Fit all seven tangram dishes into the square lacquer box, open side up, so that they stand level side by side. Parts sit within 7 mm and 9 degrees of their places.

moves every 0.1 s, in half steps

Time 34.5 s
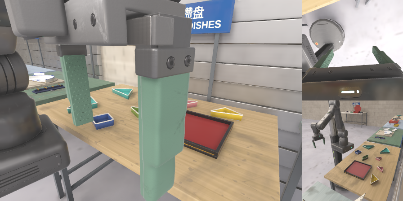C520 R493525280500600500568500427110e433418332

R499498502
B502495504
B506484515
B512469528
B517458538
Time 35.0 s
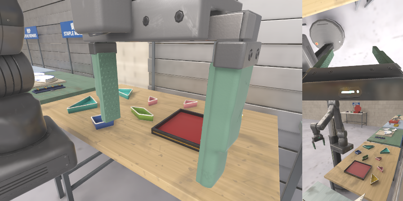C520 R505525282500600500572500431110e440418330

B520452543
B519453542
B516460536
B511472526
B505488513
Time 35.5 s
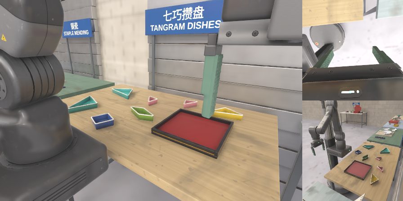C520 R533525289500600500581500441110e463418328

hold
hold
hold
hold
hold
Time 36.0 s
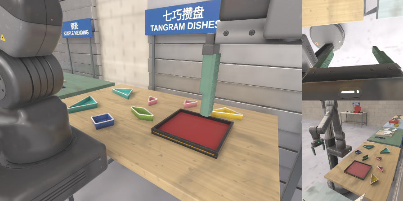C520 R532525289500600500581500441110e463418328

hold
hold
R506498513500498500500
R517498527502494499500
R532498552502490496500
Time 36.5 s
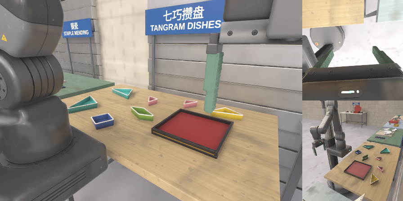C520 R535525293501600501582500443110e464418328

R541498573503486495500
R545498590505482493500
R545496597505480493500
R542496603505482493500
R536496605508482494500
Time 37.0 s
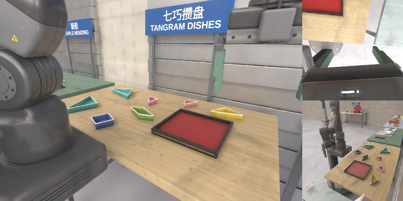C520 R547524319506600505591497458110e467419335

R529496605508480494500
R524496606506480495500
R520494607507482497500
R514494610509482495500
R508494609509482495500
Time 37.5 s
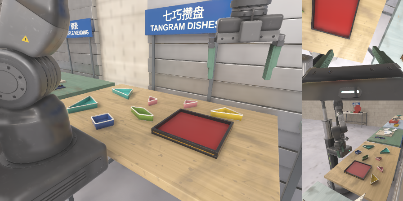C520 R553523349508599513597495475110e468419343

R504494610507482497500
R498494609507482497500
R491494610507482497500
R486494609507482497500
R482492608509482498500
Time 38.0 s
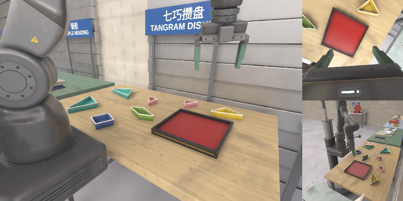C520 R552522379508598521599494492110e468420352

R476492607509482498500
R470494606509482498500
R466494605509482498500
R462492603509482498500
R458492601510482500500
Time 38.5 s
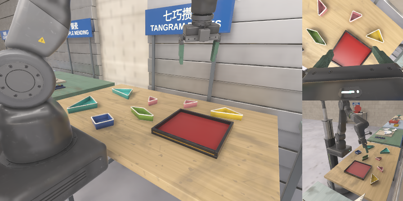C520 R544520409505596529599492509110e465421359

R454492599508484501500
R447492597508484501500
R443492595508482501485
R439492590508482501500
R435492588508484501470
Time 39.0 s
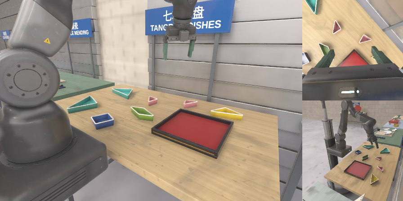C520 R529519436499593536597492525093e461421367

R433490585508484501500
R427490582507482502483
R424492577507482502500
R420492575507484502485
R417490572508484504500
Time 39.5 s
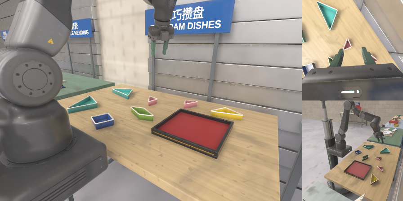C520 R508517459491591541592491539050e456422374

R414490569508484504485
R414490565508484504500
R410490560508482504485
R407490557505482503500
R405490554505484503500
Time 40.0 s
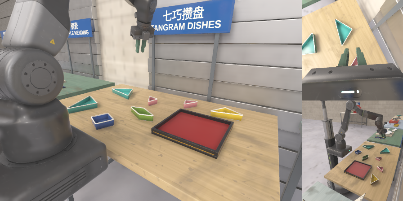C520 R483515477481588544584491553020e449423379

R401490549507484505500
R400490542507484505500
R407490537507484505500
R416492532504486505500
R438494522503490503500
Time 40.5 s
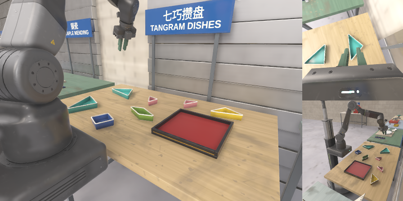C520 R458513488472585544576492564020e442423383

R462494510503494503500
R483496501
hold
hold
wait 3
R499496496
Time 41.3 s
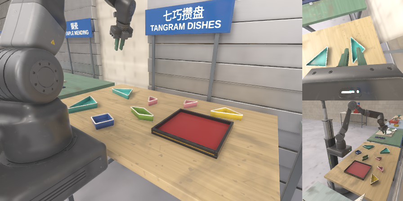C520 R454512489470584544575492565020e441424384

hold
R499496496
hold
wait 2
R500504497
R500514497e500516500
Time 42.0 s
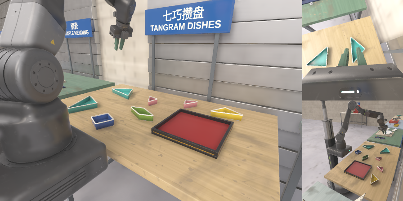C520 R454512489470584544575492565020e441423383

R500524497e499528498
R500532497e499536498
R500540497e500540500
R499550498e500544503
R499548498e500542503
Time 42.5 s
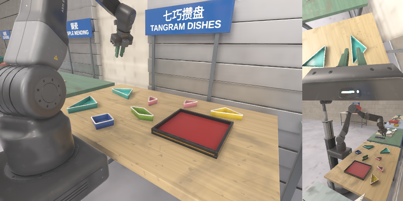C520 R454523489470584544575492565020e441434384

R500540497e500540500
R500538497e499540498
R500538497e499540498
R500536497e499540498
R500536497e499540498
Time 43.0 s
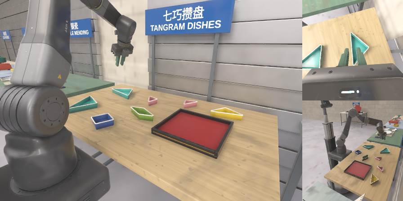C520 R454535489470584544575492565020e441445384

R500538497e499540498
R500540497e500540500
R499538498e499540498
R499540498e500540500
R500536497e499538498
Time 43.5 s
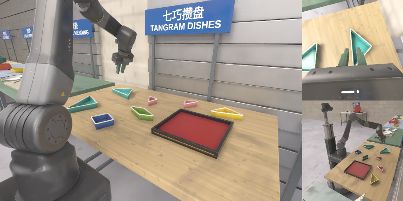C520 R454547489470584544575492565020e441456384

R500536497e499538498
R500534497e499538498
R500536497e499538498
R500536497e499538498
R499538498e500540500
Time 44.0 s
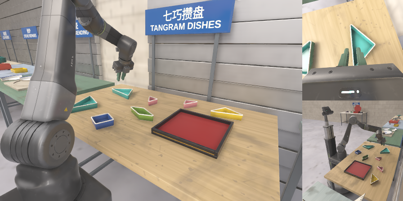C520 R454557489470584544575492565020e441467384

R499534498e499540498
R500526497e498538494
R500514497e499524496
hold
hold
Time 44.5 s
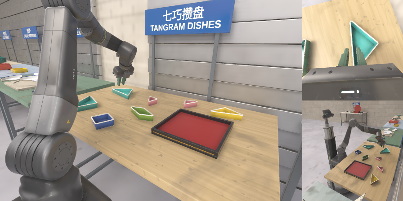C520 R454563489470584545575492565020e441475383

hold
hold
hold
R497508500
R494520502
R490538510503500500500
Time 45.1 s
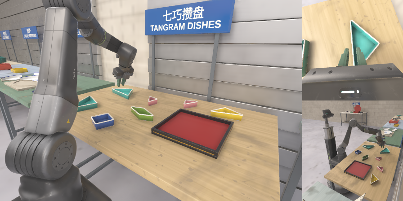C520 R454566489470584544575492565020e441475384

R485550517503498500500
R484548518
R487536516
R490526510
R493516508
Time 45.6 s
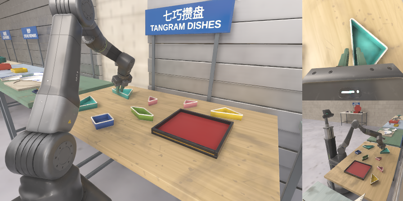C520 R450577494470584545575492566020e441479392

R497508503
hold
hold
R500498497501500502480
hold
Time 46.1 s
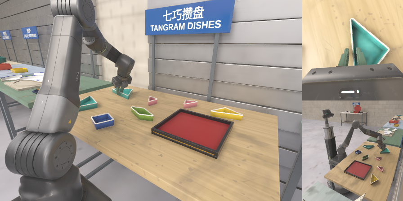C520 R450578494469584545575492566020e441480393

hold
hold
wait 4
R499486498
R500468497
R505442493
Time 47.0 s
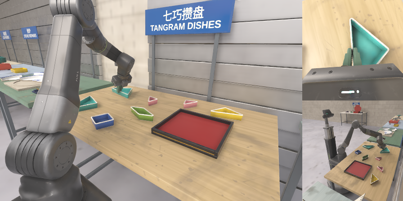C520 R449576494469584545575492566004e440479392

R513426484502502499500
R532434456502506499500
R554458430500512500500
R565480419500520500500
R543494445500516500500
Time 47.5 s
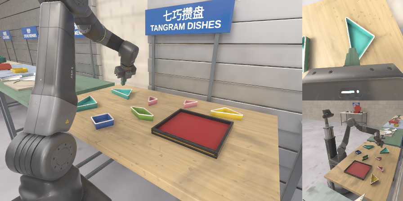C520 R460562481474583548581492558000e441472376

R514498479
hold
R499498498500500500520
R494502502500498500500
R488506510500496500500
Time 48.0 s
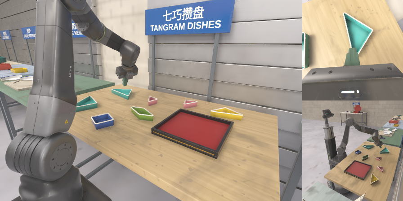C520 R462562479475583549582492557000e441471374

R478512520500488500500
R470516530500478500500
R470516530498480501500
R475512523500490500500
R484506513500496500500
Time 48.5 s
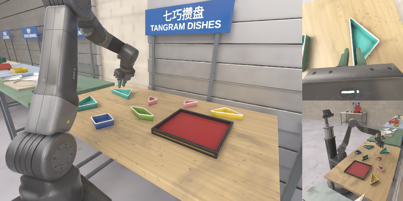C520 R455566486468584544574492567020e441475383

R494500502500498500500
hold
R500498497
hold
R497504500
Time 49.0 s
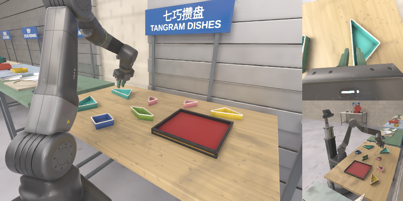C520 R454567487468584544573492568020e441475383

R496510501
R491522508
R487534516
R484538518
R485532517
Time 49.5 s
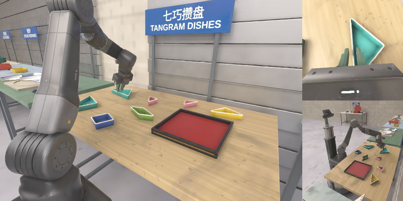C520 R451574490468584544573492568020e441477389

R489524512
R493518508
R497510503
hold
hold
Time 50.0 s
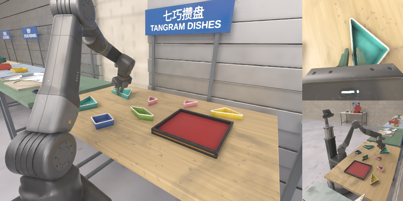C520 R449578493468584544573492568020e441479392

R500498497500500500480
hold
hold
hold
hold
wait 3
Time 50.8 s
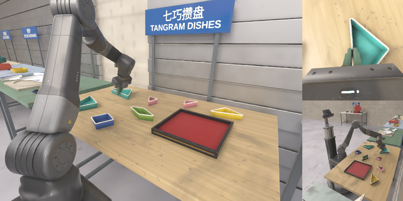C520 R449579493468584544573492568004e441479392

R499486498
R500470497
R502446496
R508430488
R528434465502504499500
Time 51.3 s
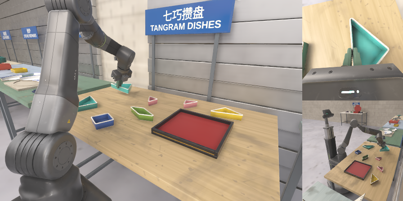C520 R451567491468584544573492568004e440477387

R549450440502510499500
R560472425502518499500
R565488422500524500500
R564496423500530500500
R559498427500534500500
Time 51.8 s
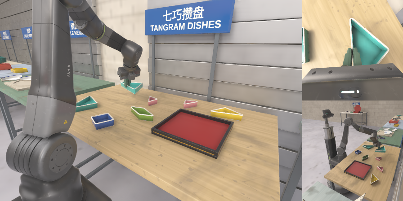C520 R468562471479584550586492550004e441470370

R554498430500534500500
R551498436500534500500
R549498440499536498500
R546498442499536498500
R544498444500536500500
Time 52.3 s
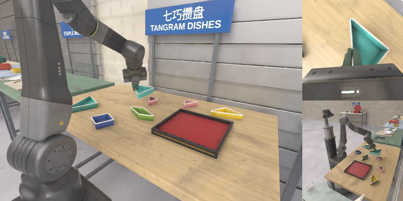C520 R481562454496584554598493518004e439466356

R543498445500536500500
R544498446499534498500
R544498446499534498500
R546498445502536499500
R544498444502536499500
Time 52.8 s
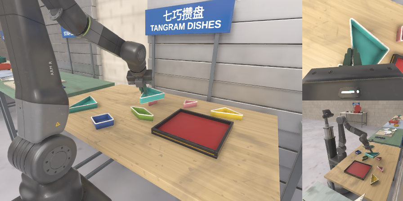C520 R494562438515584552598493484004e436465347

R547498441499536498500
R551498438497536500500
R554498433500534500500
R559498427500534500500
R564498423500532500500
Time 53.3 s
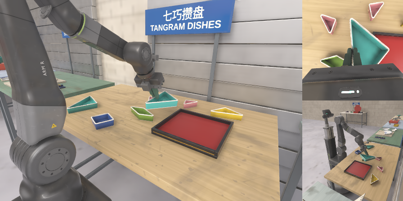C520 R509562420530584544588494452004e433464341

R565502422499528498500
R559508429499518498500
R549512440499510498500
R533516461499506498500
R515516480
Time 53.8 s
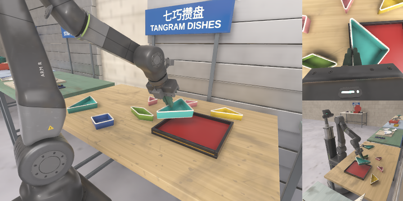C520 R522565404536584540581493441004e434464341

R505510493
hold
hold
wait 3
R498498501
R500498503
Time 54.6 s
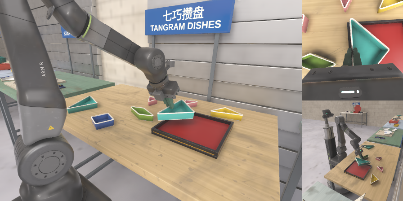C520 R522566404536584540581493441004e435464342

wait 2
R499498498
R499500498
R499506498499500498500
R497514497
R497520497
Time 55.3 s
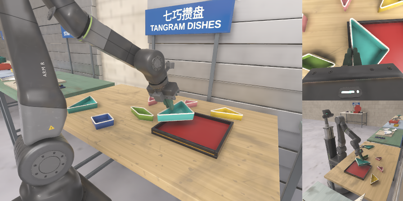C520 R522568404537584539581492441004e436465342

R500524497
R502524499
R499522498
R497518500
R500514500
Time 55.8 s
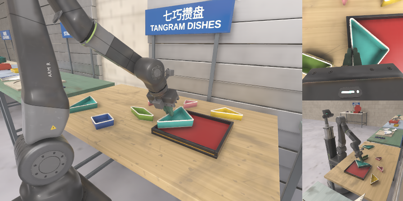C520 R522575404537584539581492441004e440465346

R499508498
hold
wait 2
R500500500500500500516
hold
hold
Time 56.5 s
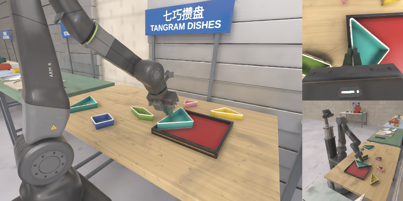C520 R522576404537584540581492441010e440465346

hold
hold
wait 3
R493488495
R487474490
R473454483500498500500
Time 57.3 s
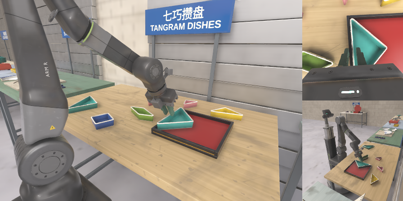C520 R520572402537584539581492442020e438465344

R456442481500496500500
R432448501500490500500
R412464525501482502500
R406482540501474504500
R408494549502468506500
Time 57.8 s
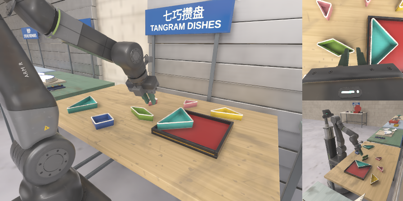C520 R499562407529584545589494455020e424465328

R415500551502464506500
R422500547502462506500
R429500542502462506500
R430500541502462506500
R433500541501462504500
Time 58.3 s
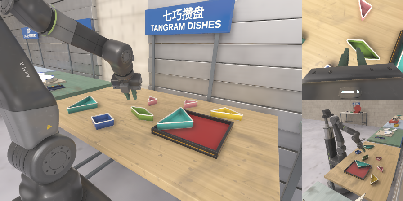C520 R479562419508585553599498489020e424465324

R435502540499462506500
R436502539501464507500
R436500539501464507500
R433500541499462506500
R430500541498462504500
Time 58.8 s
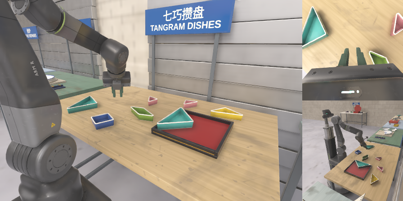C520 R460562430485585551597503524020e428465330

R427500544499464506500
R421500546498464507500
R415502551498466504500
R412504553498470504500
R418512551498478504500
